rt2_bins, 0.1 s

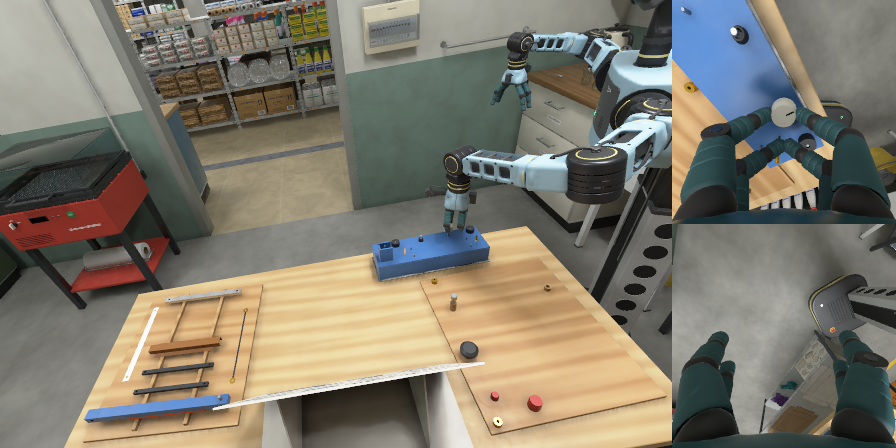R 362 -340 239, 0 0 -100, -87 50 0, 112, tips 19 -66 131, 19 66 131, -19 66 131, -19 -66 131. L 457 334 103, 0 0 -100, 1 -100 0, 20, tips 19 18 130, 19 -19 130, -19 -5 126, -19 6 126. Base. Camera 361 1186 770, 41 -69 -60, -90 -41 -14

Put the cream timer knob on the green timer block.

0 128 128 128 128 128 128 0 128 128 128 128 128 128 128 128 128 128 128 128 128 128 127 128 130 130 242 128 128 128 128 128 128 128 128 128 128 128 128 128 128 128
